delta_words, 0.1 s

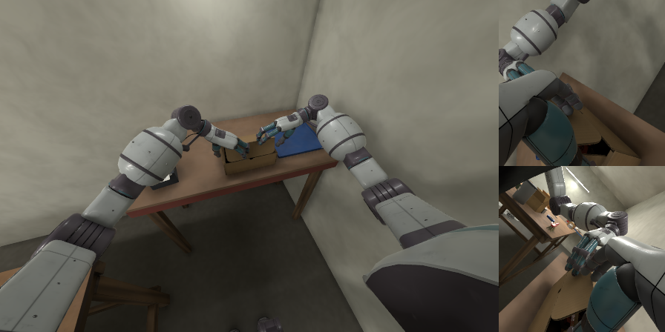R 97 514 608, -53 85 -2, -77 -50 -41, 100, tips 21 -3 154, 30 118 155, 5 117 154. L -81 533 545, 11 95 29, -99 9 9, 100, tips 21 2 153, 30 -118 155, 6 -119 154. Base. Camera 664, 0 75 67, 100 0 0

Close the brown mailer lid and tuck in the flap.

R down 1 away 1 tipaway 0 close 1t499500500i500500500m500500500 L down 1 tipaway 0 close 1t500500500i500500500m499500500 B500500500
